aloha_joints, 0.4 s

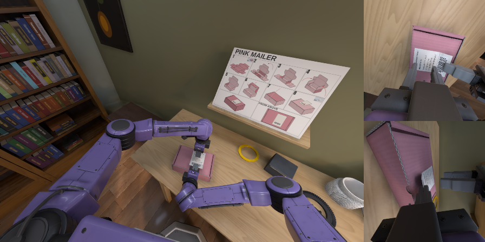R joints 60 12 67 104 -143 -122 67, 443 10 93, 88 -9 -47, 46 -4 88, 0. L joints 81 14 81 78 -69 -93 -3, 517 5 132, 0 0 -100, -100 10 0, 38. Torso joints 809. Base. Camera 129 17 767, 68 16 -71, 22 -98 0
[1.413, 0.246, 1.421, 1.360, -1.198, -1.621, -0.045, 0.40, 1.045, 0.213, 1.169, 1.817, -2.494, -2.127, 1.165, 0.00, 0.809, 0.000, 0.000, 0.000]

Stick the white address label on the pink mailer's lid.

[1.375, 0.233, 1.404, 1.328, -1.244, -1.573, -0.075, 0.40, 1.045, 0.213, 1.170, 1.818, -2.493, -2.127, 1.164, 0.00, 0.809, 0.000, 0.000, 0.000]
